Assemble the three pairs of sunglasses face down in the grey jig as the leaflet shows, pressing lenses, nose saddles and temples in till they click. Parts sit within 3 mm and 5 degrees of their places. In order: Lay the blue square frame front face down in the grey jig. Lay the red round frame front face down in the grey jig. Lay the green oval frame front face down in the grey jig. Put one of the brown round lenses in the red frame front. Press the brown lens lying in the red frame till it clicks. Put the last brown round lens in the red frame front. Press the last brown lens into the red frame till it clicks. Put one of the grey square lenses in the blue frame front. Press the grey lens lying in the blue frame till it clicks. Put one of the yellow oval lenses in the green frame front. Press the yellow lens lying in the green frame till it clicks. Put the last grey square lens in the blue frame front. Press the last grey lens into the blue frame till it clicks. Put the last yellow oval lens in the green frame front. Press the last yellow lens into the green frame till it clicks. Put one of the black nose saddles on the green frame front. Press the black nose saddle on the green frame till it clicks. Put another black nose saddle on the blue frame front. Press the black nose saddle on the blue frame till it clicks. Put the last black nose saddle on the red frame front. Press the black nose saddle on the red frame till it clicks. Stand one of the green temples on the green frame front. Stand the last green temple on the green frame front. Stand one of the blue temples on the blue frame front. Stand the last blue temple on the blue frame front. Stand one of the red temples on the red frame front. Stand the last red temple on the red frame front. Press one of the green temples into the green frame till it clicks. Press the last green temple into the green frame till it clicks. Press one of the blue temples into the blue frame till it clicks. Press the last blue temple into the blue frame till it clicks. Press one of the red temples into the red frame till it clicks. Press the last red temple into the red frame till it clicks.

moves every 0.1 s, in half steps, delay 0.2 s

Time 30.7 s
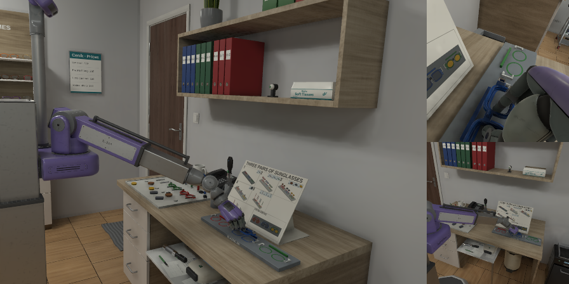C509 R537645578535591523555500416004t516530622i515565623m507533570r492529565l483531557e478592591

Rm500500505r499501502l501500504
Rm500501505r499501503l501500505
Ri500495499m500501504r500500502
hold
R498500502m500500502r500500501l500500503
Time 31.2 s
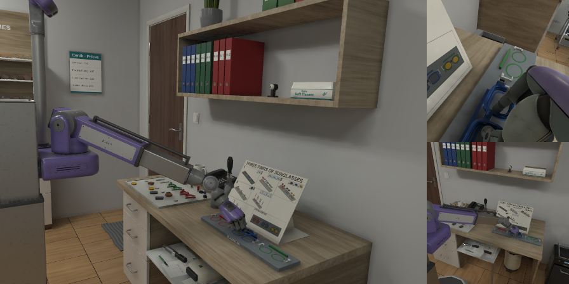C509 R537645578535591522554500416005t516529622i515565623m507533576r492529569l483531561e478592591

hold
hold
hold
R500498488
R502498478
R502498480
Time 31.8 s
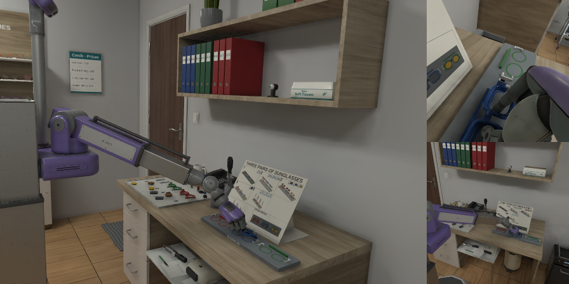C509 R537645578535591522554500416005t516529622i515566623m507533578r492530571l483531563e478593591

hold
hold
hold
R498510498498496498500
R499520496498494498500
R499518496
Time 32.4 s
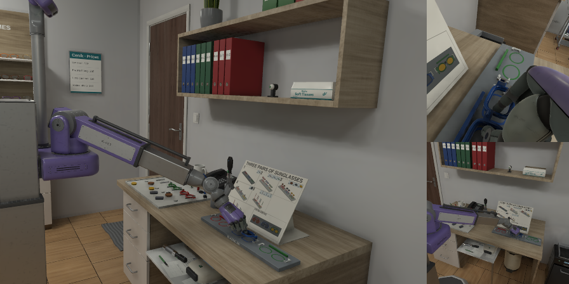C509 R537646575535591522555499416005t516529622i515566623m507533578r492530571l482531563e478593589

hold
hold
hold
R500500500t500503499i500498500
Rt499500500i500501500l500500501
R500502500t500499500l500500501
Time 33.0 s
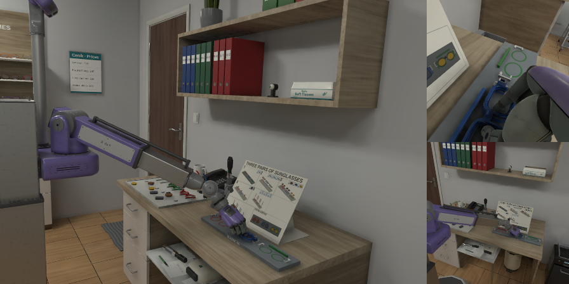C509 R537648575536591523557499418006t516529622i515566623m507533578r492530571l482531563e478596588

Rl501500500
R498500502t500498500i500501500l501500500
R498498502t500497500
R498486502t500494500i500504500
R500474500t500494500i500503500
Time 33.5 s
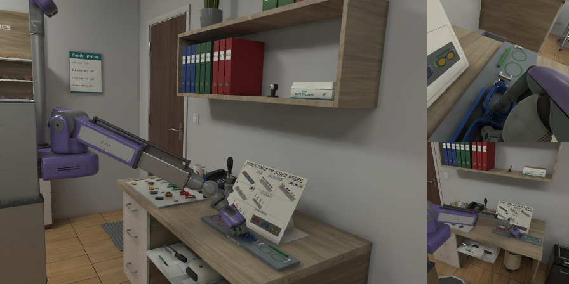C509 R537648575535591523557499418008t516528622i515568623m507533578r492530571l482530563e478596588

R500468500t500496500m500501503r500501503l500501502
R500470500t499499500i500501500m500501505l500501505
Ri500501500m499502507r499501503l500501505
R498492500r499501503l500501505
Rr499501503l500501502
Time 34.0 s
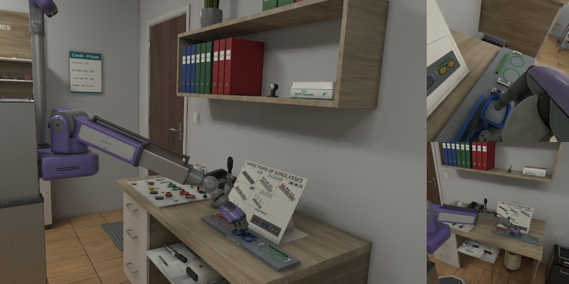C509 R537643575536591523557499418015t515522622i515571623m507534583r492531574l482531567e477591588

Rm500501502l500501502
Rr500500501l500501502
R492498513t500502500
R480498533t500508498i500493499m500500499r500499499l501500500
R463496560t500501500i499500500m500500501r500499500l501500501
R446494586t500505499i500496500m499500500l501500500
R437494600t500497501i500503501m500500501l501501501
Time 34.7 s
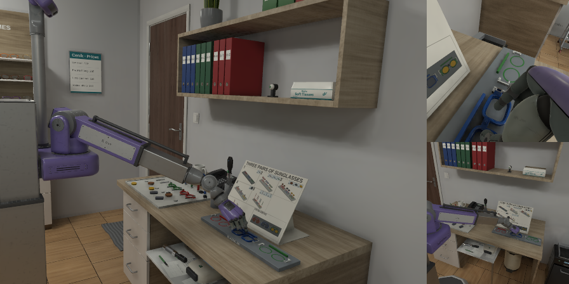C509 R535643579536591523557498418010t515527621i515568622m506536586r491531577l482532570e474590593

R433494608502500500500
R433494608
R433496608l500500501
R433496610r500500499
R433498610
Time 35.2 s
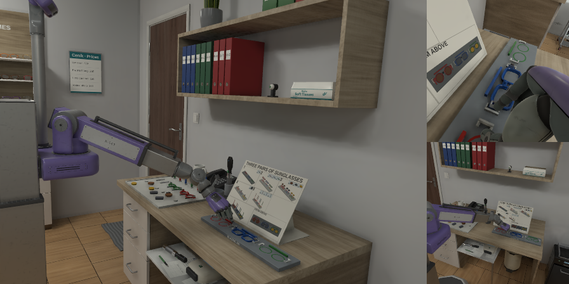C509 R520641603536590523556499417014t515525622i515571623m506536587r491531578l482532570e458589614

R433498610502500502500
R435500608
R435502610
R437502610
R437504610
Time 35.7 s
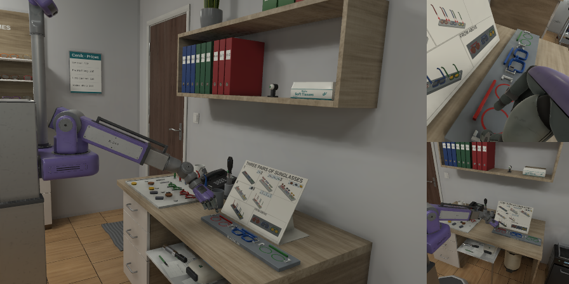C509 R504641630536591523556499417014t515524622i515571623m506536587r491531578l482532570e444588636

R437504612
R437504610502500500500
R435502610
R435504610502500502500
R437504612
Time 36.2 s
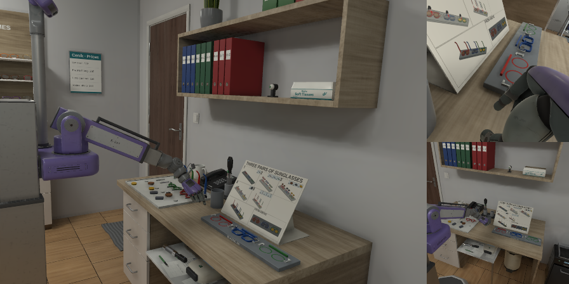C509 R488642656536590523555499417014t515524622i515571623m506536587r491531578l482532570e430588657

R437504612
R437504612
R437504610
R439504609
R446502596
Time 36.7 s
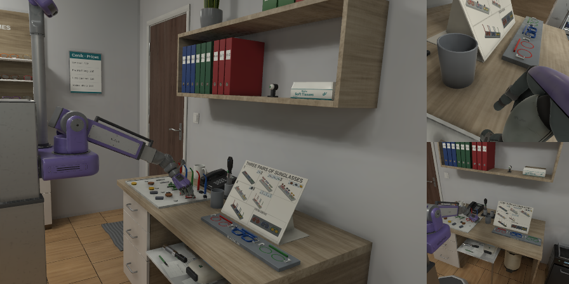C509 R472643683536591523555499417014t515524622i515571623m506536587r491531578l482532570e419589680

R458502576
R473500546502500502500
R488500520
R497500506
hold
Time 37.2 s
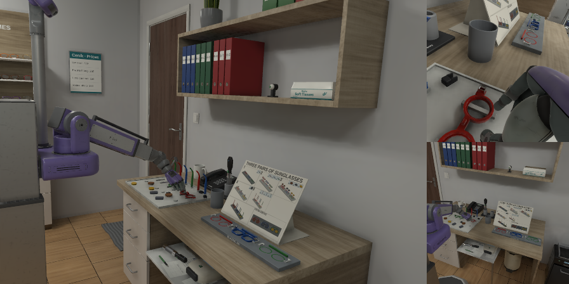C509 R462644701536591523555500416014t515524622i515571623m506536587r491531578l482532570e412590693

hold
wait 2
R501498496
R503498496
hold
hold
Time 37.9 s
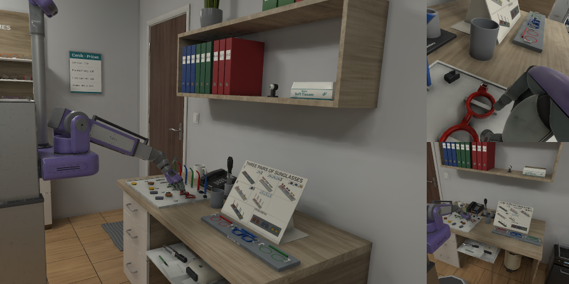C509 R462644702535591523555500417014t515524622i515571623m506536587r491531578l482532570e412590693

hold
R514512511
R529526522
R532534524
R521532516500500498500
R511520506
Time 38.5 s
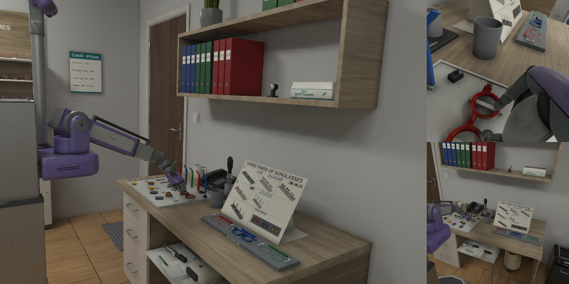C509 R466647704535591523555500417014t515524622i515571623m506536587r491531578l482532570e416594697

R504508501
hold
Rt500498500
hold
Rt499503500i500493499
Rt499504500i500492499
Rt500501500i500498500
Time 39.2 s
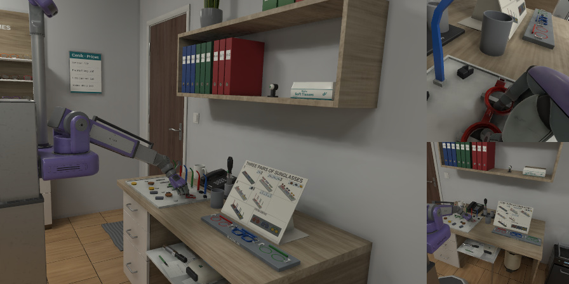C509 R468651706536590523555500417012t515525622i515569623m506536587r491531578l482532570e417597698

Rt500504499i501496500m500500499l501500500
Rt500508498i501490499m500499496r500499496l501499497
Rt500509497i501489498m500498496l502499496
Rt500511497i501489498m500498496r500499496
Rt500508498i501493499m500498496r500499496l502500496
Rt500505499i501496499m500498496r500499496l501499496
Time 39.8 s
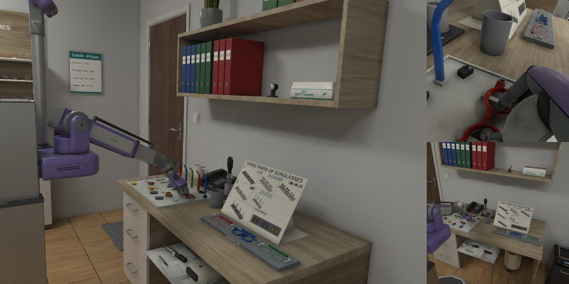C509 R468651706536590523555500417010t515526622i515567623m506535583r491530575l483531567e417596698

Rt500506499m500499496r500499496l501500497
Rr500500497l500500499
R500496498m500501498
R501484496
R501470492
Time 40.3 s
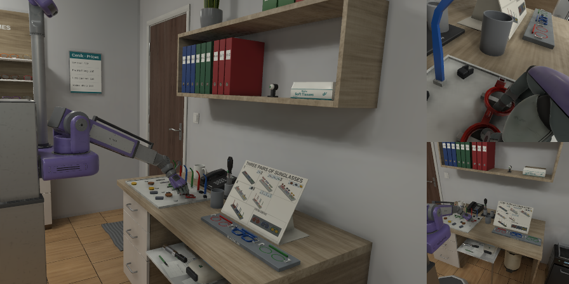C509 R468651706536590523555500417009t515526622i516568623m507533578r492529571l483531562e417596698

R505470485
R513478472
R529488440
R544492406
R551494387
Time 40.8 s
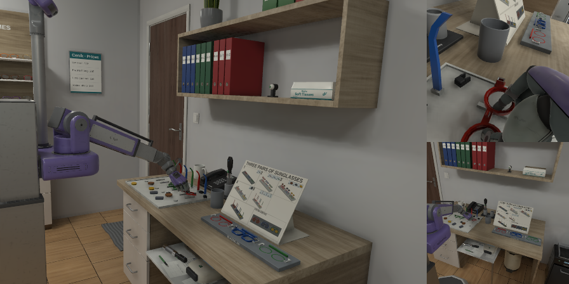C509 R469646702536590523555500417010t515526622i516568623m507534577r492529571l483531562e419592693

R554494386
R554494386t501507498i500493499r500500498
R554492386t501508498i500492499m500499499r500500497l501500500
R552492385t501509498i501491499m500499497r500500496l501500499
R554494386t501509498i501489499m500499496l501500498
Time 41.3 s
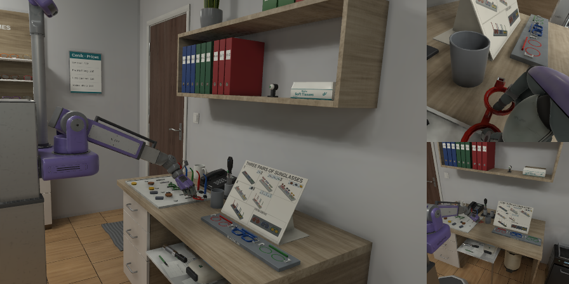C509 R482645676535591524555500417009t515526622i515568623m507534577r492529571l483531562e429590670

R554494386t501510497i501488498m500499496r500499496l501500498
R554494386m500500496r500500496l501500498
R554494386i501490498r500500496l500500498
R554496386
R554498384
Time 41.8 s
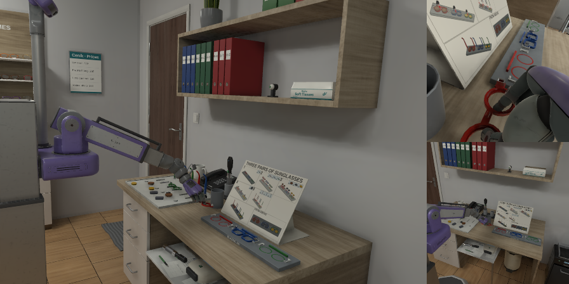C509 R495644649535591524555500417009t515526622i515567623m507533572r492529566l483531558e439589647

R554500386
R553502388
R552504394
R543506412
R530506436
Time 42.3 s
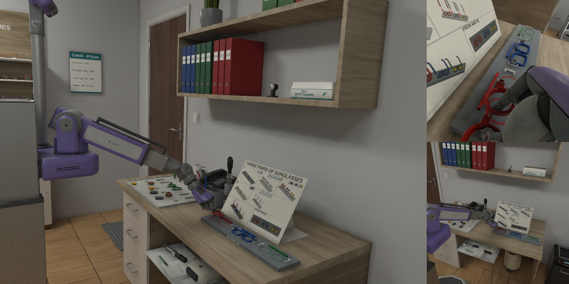C509 R507644622535591524556500417009t515526622i515567623m507533571r492529565l483531557e450590625

R514504466
R506500487t501508498i501493499r500500498
Rt501505499i501495499m500500502r500501500l501500502
Rm500500504r500501502l501500504
Rm500500505r499501503l501501505
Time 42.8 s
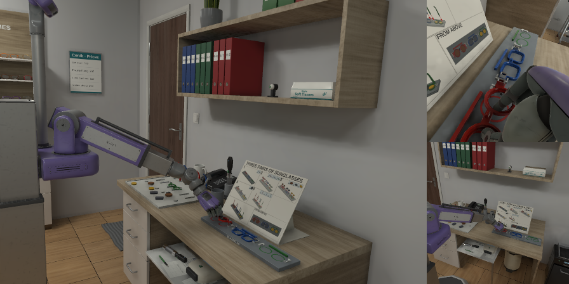C509 R513645611535591524555500417009t515526622i515567623m507533571r492529565l483531557e454591618

Rm500501504r499500502
hold
R498498502m500500502r500500501l500500503
hold
hold
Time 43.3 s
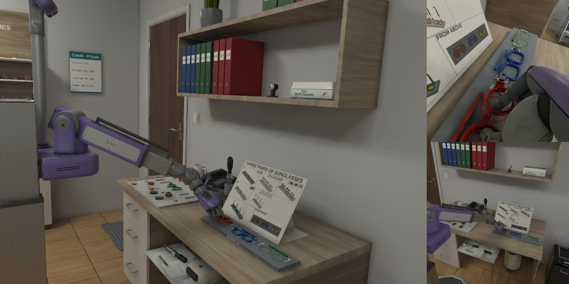C509 R513645611536591523555500417010t516526622i515568623m507534577r492530570l483531562e454591619

hold
R502512502500498500500
R505522505502496502500
R504518503
R502506500
hold
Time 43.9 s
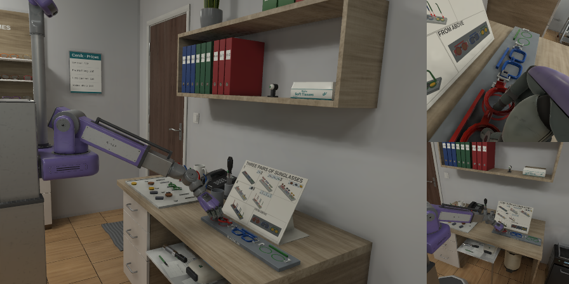C509 R513648612534591524556501417009t516526622i515567623m507533578r492530571l483531563e455594619

hold
Rt500503499i500497500
R498500500t499500500i500501500r500501500l499500500
R498502500t500499500r500501500l499500500
Rt500499500r500499500l501500500
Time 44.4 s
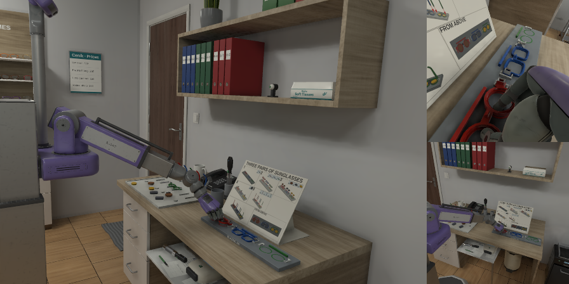C509 R513648612534591524557501418010t516526622i515568623m507533578r492530571l482531563e455594619

Rt500498500i500501500r500499500l501500500
R500496500
R500486500t500495500i500503500
R500476500t500495500m500500501r500500501l500500501
R500470500t500497500i500503500m500501503r500501503l500501502
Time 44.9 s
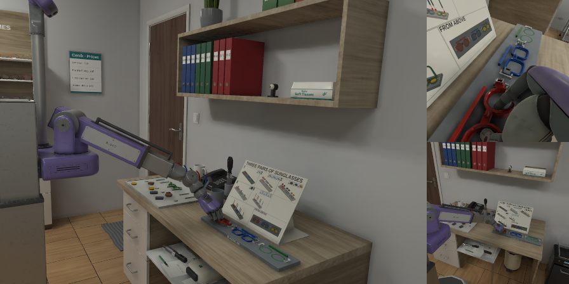C509 R513648612534591524557501418013t516524622i515570623m507533578r492530571l482531563e455593619

R500472500m500502505l500501504
R500482500i500502500m499503505r499501505l500501506
Rm500501503l500501505
Rm500501503
Rt499500500l500501502
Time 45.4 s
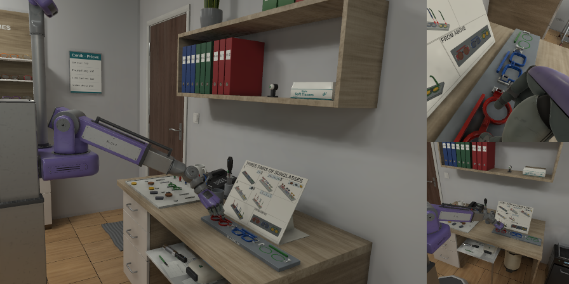C509 R513643612534591524557501418020t516520622i515574623m506535583r491531576l482532568e455589619

R498498498m500501503
R490496510t500503500i500499500
R476496532t500505500i499497500
R460496562t500504500
R445496588t500501500i500501500
R436496602t501513497i502487498m500499498r500500498l501500499
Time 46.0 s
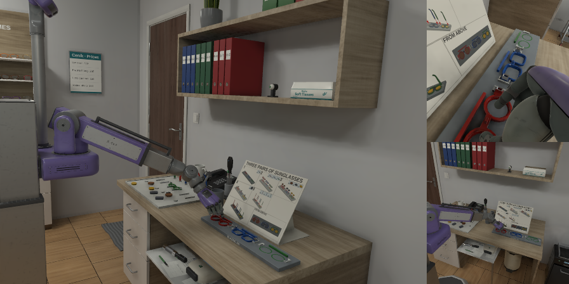C509 R511642616534591524557501418016t515523622i515573623m507536587r491531578l482532570e451588623

R431498607500500500500t500500501i500499500m499500500r500501500l500500501
R433500608t500505499i500496500r500500499
R435500610t499494501i499505501r500500501
R435500610
R435500610500500500500l501500501
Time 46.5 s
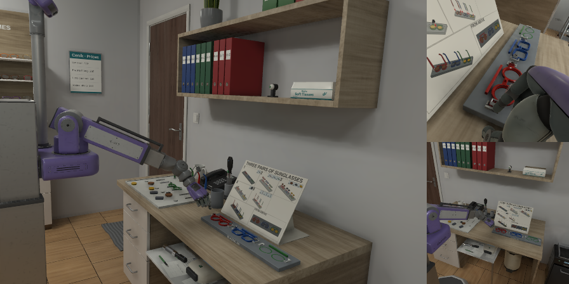C509 R495642640535591524556500417008t515529621i515568623m506536587r491532578l481532570e437588644

R435500610
R435500612r500500499
R435502612502500502500
R435502610
R437502610
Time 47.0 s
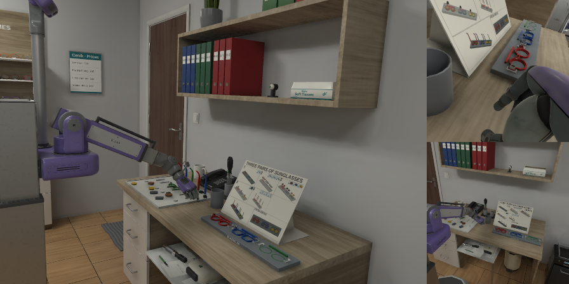C509 R480642667536590523556499417014t515525622i515571623m506536587r491532579l482532571e424588666

R437500610
R437500610
R437500610502500500500
R437502610
R437502610
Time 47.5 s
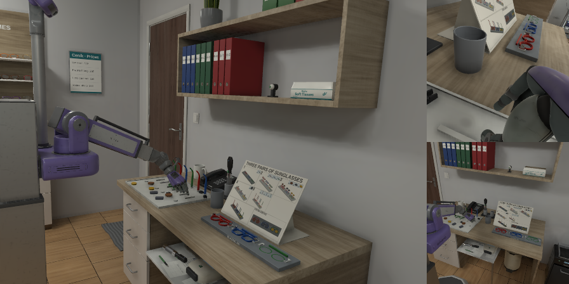C509 R464642694536590523555499417014t515524622i515571623m506536587r491532579l482532571e412589689

R437502610
R439502611500500502500
R439504611
R439504611
R445504600
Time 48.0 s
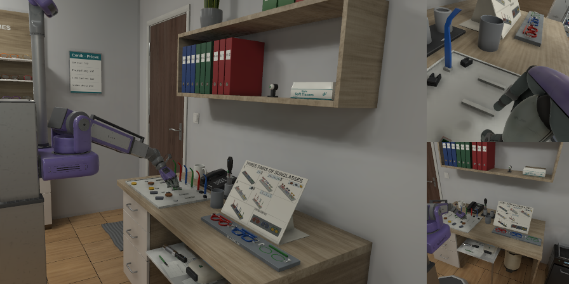C509 R449643721536590523555499416014t515524622i515571623m506536587r491532579l482532571e401590713

R457502578
R473500548
R488498522
hold
hold
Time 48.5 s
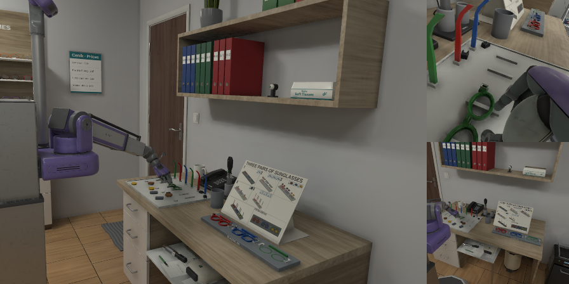C509 R439644740536590523555499416014t515524622i515571623m506536587r491532579l482532571e394591728

R500498498
hold
hold
hold
R501498496
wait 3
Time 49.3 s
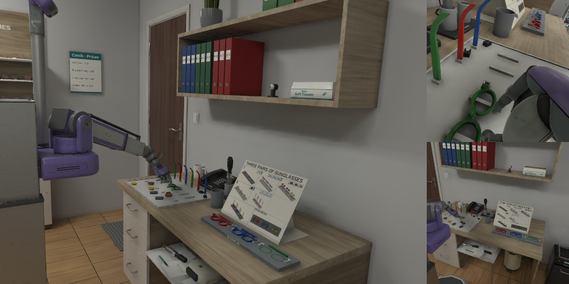C509 R438644740536591523555500416014t515524622i515571623m506536587r491532579l482532571e394591728

R519510506
R537524511502502500500
R539534511
R525534509
R512522502500500500500
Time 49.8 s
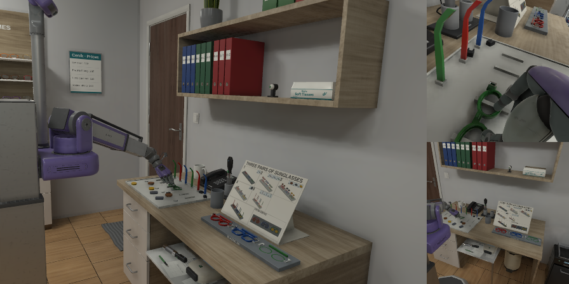C509 R444648742536591523554500416014t515524622i515571623m506536587r491532579l482532571e399595730

hold
hold
hold
Rt500502500i500494499
Rt500504500i500493499
hold
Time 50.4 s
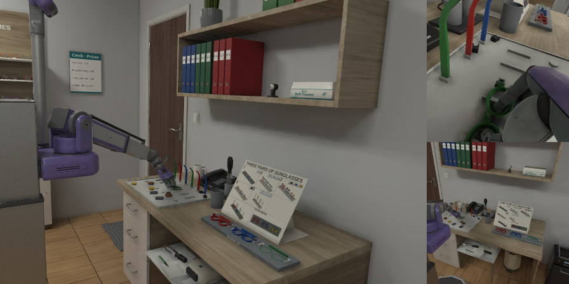C509 R445651742536591523554500416012t515525622i515569623m506536587r491532579l482532571e400597731

Rt500504500i500499500
Rt500502499i500501500
Rt501507498i501496499m501499496r500499496l501500497
Ri501494499m501498496l502499496
Ri501493499m501498496r500499496
Rm500498496r500499496l502499496
Rt500503500i500497500m500498496r500499496l501499496
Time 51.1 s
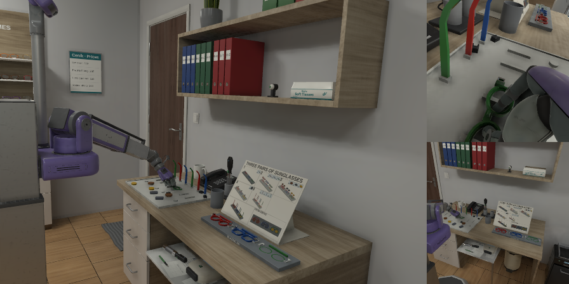C509 R445651742536591523554500416006t515529621i516565622m507535583r491531576l483531567e400597731

Rt500501500i500499500m500499496r500499496
R500496498m500500497r500499496l500501499
R503482496t500505499i500495499
R506468491
R513468476r500500498
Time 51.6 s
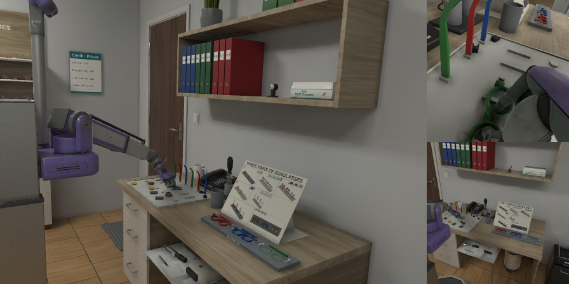C509 R445650742536591523554500416006t515528622i515566623m507533578r492529571l483531562e400597731

R524480458
R542490428m500500501l501500502
R556494405t501505499r500500499
R563494390
R564494386
